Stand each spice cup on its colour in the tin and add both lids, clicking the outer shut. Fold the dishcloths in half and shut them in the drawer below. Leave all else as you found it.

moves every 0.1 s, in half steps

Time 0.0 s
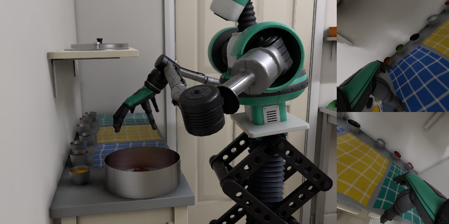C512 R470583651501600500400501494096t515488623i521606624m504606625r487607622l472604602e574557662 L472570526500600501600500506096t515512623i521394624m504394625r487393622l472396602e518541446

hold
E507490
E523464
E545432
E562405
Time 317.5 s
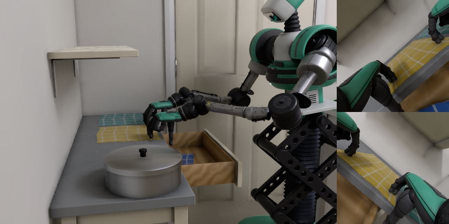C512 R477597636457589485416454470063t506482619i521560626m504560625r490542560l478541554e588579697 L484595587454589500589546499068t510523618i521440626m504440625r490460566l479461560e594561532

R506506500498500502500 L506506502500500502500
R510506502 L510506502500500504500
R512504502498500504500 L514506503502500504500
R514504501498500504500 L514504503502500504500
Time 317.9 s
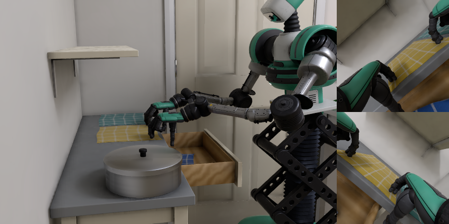C512 R479597636454587483418451471065t506482619i521561626m504563626r490542560l478541554e591580697 L485595587451587500587549499070t510523618i521440626m504437627r490460566l479461560e596562532

R514504501498498504500 L516504503500500506500
R514504501498498504500 L516506503500500506500
R514504503498500504500 L516504503500500506500
R514504503498500506500 L514504501500500506500
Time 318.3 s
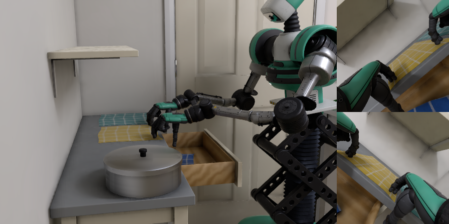C512 R482597636451585482420448471066t506481619i521561626m504563626r490542560l478541554e594581698 L488595588447585500585553499070t510523618i521439626m504437626r490460566l479461560e599564531

R514504503498500506500 L514506501500500506500
R514504501498500504500 L516506503500500506500
R512504502498500504500 L516504503500500506500
R514504503498500504500 L516504503500500504500
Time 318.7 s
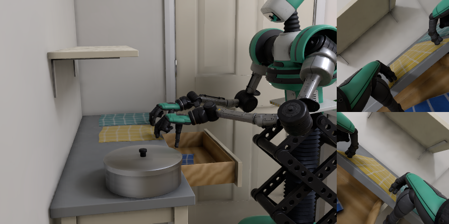C512 R484597637448583481422444472066t506481619i521562626m504563626r490542560l478541554e598583699 L491596588443582500582557499070t510523618i521439626m504438626r490460566l479461560e602566530

R514504503498498504500 L516506503500500504500
R514504503498498504500 L516506503500500506500
R514504503498500506500 L514506501500500506500
R514504503498500506500 L514504501500500506500
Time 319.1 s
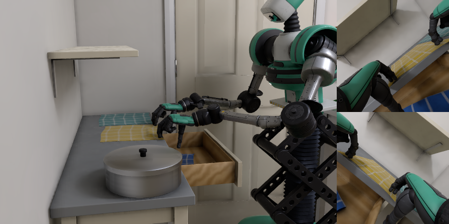C512 R487597637444580479425440472066t506481619i521562626m504563626r490542560l478541554e602583699 L493596588439580500580561499070t510523618i521438626m504437627r490460566l479461560e605568530

R512504502498500504500 L516504503500500506500
R510504502498500502500 L514504503
R508504502498500502500 L508504502500500502500
hold
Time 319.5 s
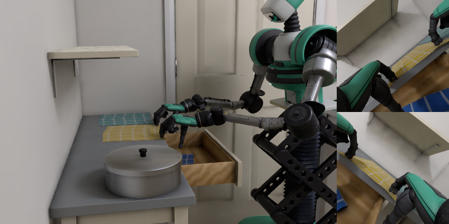C512 R488597637442579478426438473066t506481619i521562626m504563626r490542560l478541554e605584699 L495596589437578500578563499070t510523618i521438626m504437627r490460566l479461560e607569530

hold
R502502500
R502496500 L502496500500500496500
R500490500502500498500 L498490500500500494500
R494486500502500496500 L486484499502500488500
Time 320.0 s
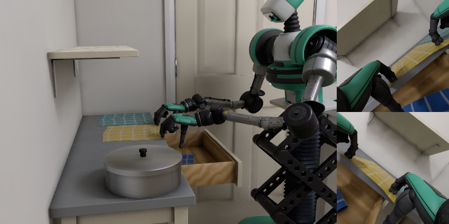C512 R488597637443579478426439472064t506481619i521560626m504560625r490542560l478541554e605584700 L495595589439579500579561499068t510523618i521440626m504440626r490460566l479461560e607569530

R488484498502500496500 L474482495501500484500
R478490497504500494500 L462488494499500482500
R472498495504500492500 L460498494499500484500
R480506497 L470506495500500490500
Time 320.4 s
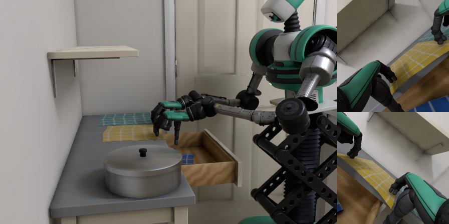C512 R484595637446582480423443471063t506481619i521560626m504560625r490542560l478541554e599583700 L488593588448586500586552499068t510523618i521441626m504440626r490460566l479461560e599565531

R492510498502500496500 L486510497
L498506498500500498500
R500500500
hold
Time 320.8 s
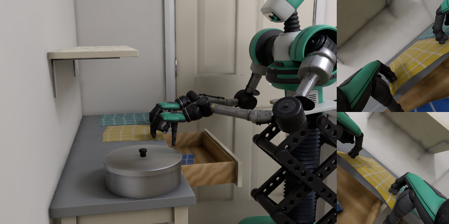C512 R483596637448583481422444471063t506481619i521560626m504560625r490542560l478541554e597582699 L487595587450587500587550499068t510523618i521441626m504440626r490460566l479461560e598564532

L500500500
hold
R500500500 L500502500
R502502500 L500504500
R502504500 L500504500
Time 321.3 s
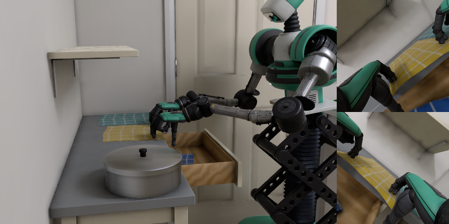C512 R483597637448583481422444470063t506481619i521560626m504560625r490542560l478541554e597582699 L487595587450587500587550499068t510523618i521441626m504440625r490460566l479461560e598564532

R500504500 L500506500
R498506500
R500506500
R500506500
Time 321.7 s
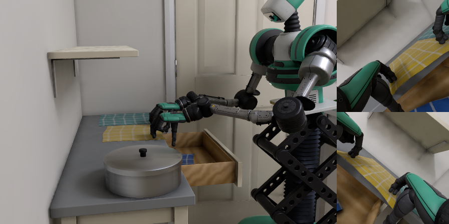C512 R483597637447583481423444471063t506481619i521560626m504560625r490542560l478541554e598582699 L487595587450587500587550499068t510523618i521441626m504440625r490460566l479461560e598564532

hold
R500506500 L502506500500500500500
R502506500500500500500 L506506502500500502500
R506506502 L510506502500500504500
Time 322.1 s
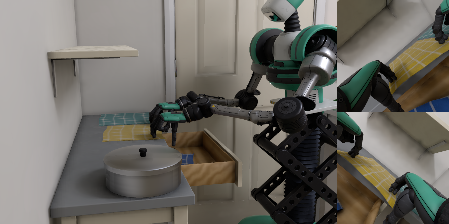C512 R484597637447583481423444471064t506481619i521560626m504561625r490542560l478541554e598582699 L487595587449586500586551499069t510523618i521440626m504439626r490460566l479461560e598565532

R508506502498500500500 L512506504502500504500
R508504502498500502500 L514504503502500504500
R508504500 L514504503500500506500
R508504502500500502500 L514506503500500506500
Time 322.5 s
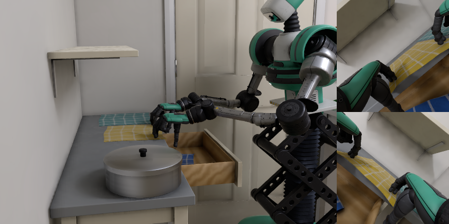C512 R485597637446582480424442471066t506481619i521561626m504563626r490542560l478541554e600583699 L489595588446584500584554500070t510523618i521439626m504437627r490460566l479461560e601567531

R510504502 L514504503500500506500
R510504502500500502500 L516504503500500504500
R510504502498500502500 L516504503500500504500
R510504502 L514506503500500506500
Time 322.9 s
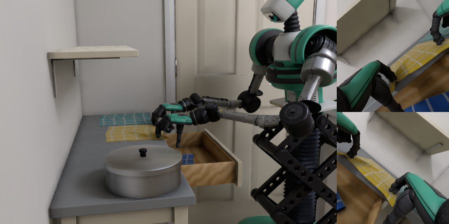C512 R486597637444580479425440472066t506481619i521561626m504563626r490542560l478541554e603584699 L492596588442582500582558500070t510523618i521439626m504437627r490460566l479461560e604568531

R510504502500500502500 L514506503500500506500
R508504502500500502500 L514504503500500506500
R508504502 L514504503500500506500
R508504502498500500500 L512504504
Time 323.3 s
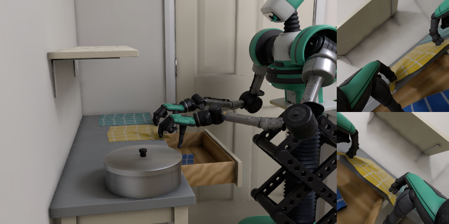C512 R488597637443579479426439472066t506481619i521562626m504563626r490542560l478541554e605584699 L494596589438579500579562500070t510523618i521438626m504437627r490460566l479461560e607570531

L510504502500500502500
R504504500500500500500
hold
hold
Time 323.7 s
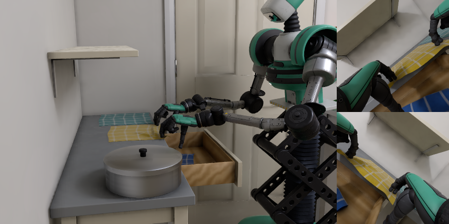C512 R488598637442579478426438472066t506481619i521562626m504563626r490542560l478541554e606584699 L495596589437578500578563500070t510523618i521438626m504437627r490460566l479461560e608570531

hold
hold
Lt501493503
Lt502488505
Lt502487505
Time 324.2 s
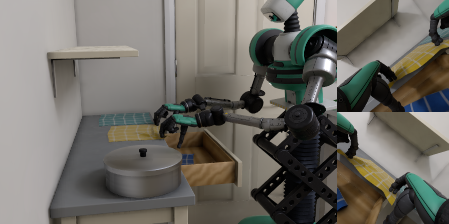C512 R488598637442579478426438472066t506481619i521562626m504563626r490542560l478541554e606584699 L495596589437578500578563500062t512515622i521438626m504437627r490460566l479461560e608570531

Lt502482505
Lt501484504
Lt501481503
Lt502481502
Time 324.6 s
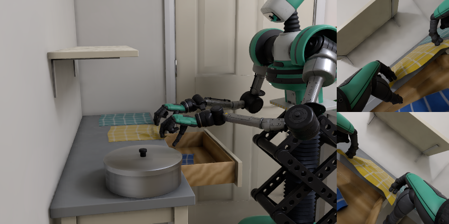C512 R488598637442579478426438472066t506481619i521562626m504563626r490542560l478541554e606584699 L495596589437578500578563500041t513494627i521438626m504437627r490460566l479461560e608570531

Lt502481501
Lt503481499
Lt503481498
Lt503482497
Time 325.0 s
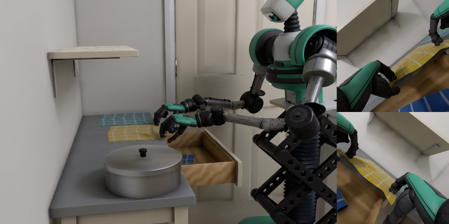C512 R488598637442579478426438472066t506481619i521562626m504563626r490542560l478541554e606584699 L495596589437578500578563500020t516473626i521438626m504437627r490460566l479461560e608570531

Lt503482495
Rt501506503 Lt503482494
Rt502509503 Lt503483493
Rt503514504 Lt503484492
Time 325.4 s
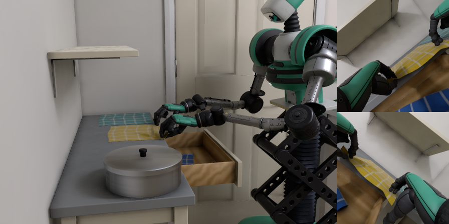C512 R488598637442579478426438472061t507486621i521562626m504563626r490542560l478541554e606584699 L495596589437578500578563500000t520452620i521438626m504437627r490460566l479461560e608570531

Rt503518504 Lt503485492
Rt501516503 Lt503486492
Rt502519502 Lt502488493
Rt502519500
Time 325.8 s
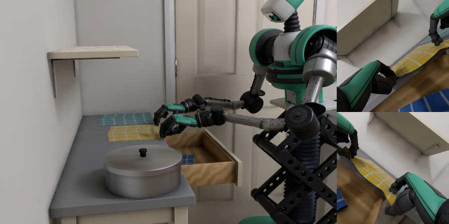C512 R488597637442579478426438472038t510510626i521562626m504563626r490542560l478541554e606584699 L495596589437578500578563500000t521445617i521434627m504437627r490460566l479461560e608570531

Rt503519499
Rt503518498 Lt501491495
Rt503518497
Rt503517496
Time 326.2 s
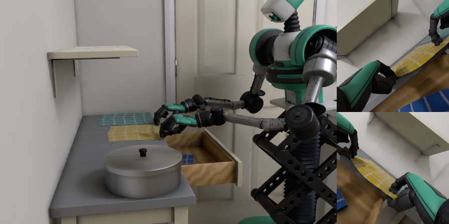C512 R488597637442579478426438472015t514533623i521562626m504563626r490542560l478541554e606584699 L495596589437578500578563500000t521444617i521433627m504437627r490460566l479461560e608570531

Rt503517495
Rt504516494
Rt503514494
R502504502t503512495
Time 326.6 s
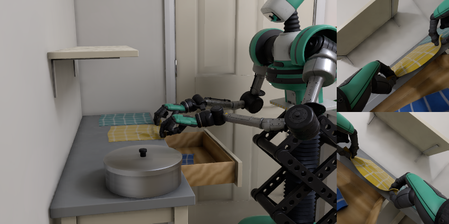C512 R488597637442579478426438472000t517549618i521563626m504563626r490542560l478541554e606584699 L495596589437578500578563500000t521444617i521433627m504437627r490460566l479461560e608570531

R504504502t502510496 L504504500
R506504502t502510496 L506502502
Rt502510496 L506502502
R506504502t502510496 L506502502
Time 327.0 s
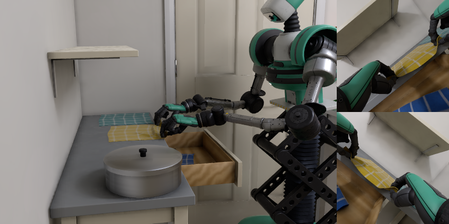C512 R489598638442579478426438472000t518554617i521566627m504565627r490542560l478541554e606584700 L496596589437578500578563500000t521444617i521433627m504436627r490460566l479461560e609571531

Rt502510495
Rt502511494
hold
R500502500
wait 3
R502498500 L500498500
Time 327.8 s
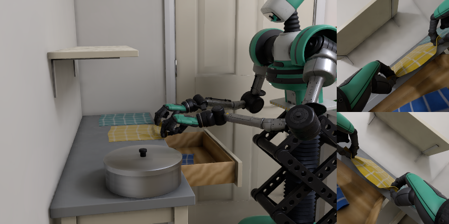C512 R490598638442579478426438472000t518555617i522567627m504566627r490542560l478541554e606584700 L496596589437578500578563500000t521444617i521433627m504436627r490460566l479461560e609571531

R502492500 L500492500500500498500
R500482500502500498500 L500482498500500496500
R500474500502500496500 L500472496502500494500
R500466500502500494500 L502466494502502492500
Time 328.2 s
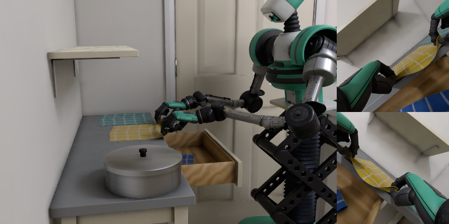C512 R490594638444580479425440472000t518556617i522567627m504563626r490542560l478541554e605584701 L496592589440580501580560500000t521444617i521433627m504440626r490460566l479461560e608569529

R500462498504498492500 L502462494500502488500
R502458496504498490500 L504460492499502486500
R506458494504498488500 L506456490500502488500
R510454492504500488500 L507454488500504488500e485466475
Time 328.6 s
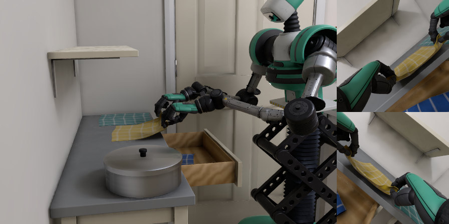C512 R491586637451585481421447469000t518556617i522567627m504563626r490542560l478541554e600582703 L498584587447585501585553498000t521444617i521433627m504440626r490460566l479461560e605564526

R510452492505500488500 L509452488500504488500e485464475
R510458492504498490500 L510458490500502490500
R508468494504498492500 L508470492500502492500
R504484498 L504484496
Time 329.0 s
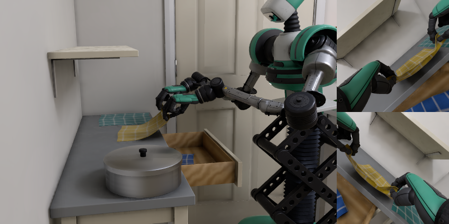C512 R493578635457588483418453467000t518556617i522567627m504563626r490542560l478541554e594580703 L500576585453588502588547496000t521444617i521433627m504440626r490460566l479461560e603559521

L502494498500500498500
hold
hold
hold
R502488496500500498500 L500488498500500498500
